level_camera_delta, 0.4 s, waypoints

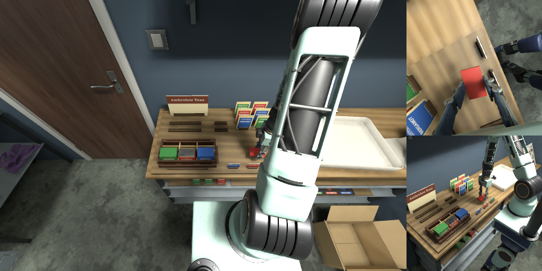R 281 693 388, -1 100 -1, -18 -1 -98, 49. Base. Head 0 55. Camera 1581, 0 82 57, 100 0 0

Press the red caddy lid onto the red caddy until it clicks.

R357462497497492502491 B500500500
